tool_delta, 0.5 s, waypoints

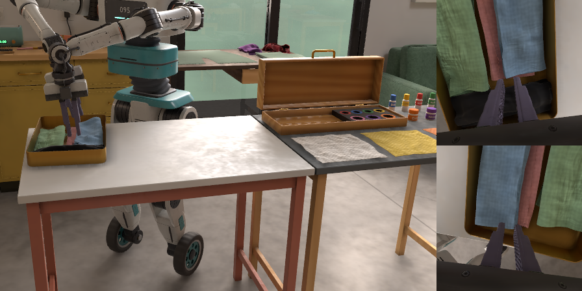R -507 549 1789, 24 97 5, -95 24 -21, 18. L -456 543 1560, 10 99 2, 97 -10 21, 18. Base. Camera 618, 1 35 94, 100 -3 0

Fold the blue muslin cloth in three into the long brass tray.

R500469433477500500512 L500521431509500500512 B500500500
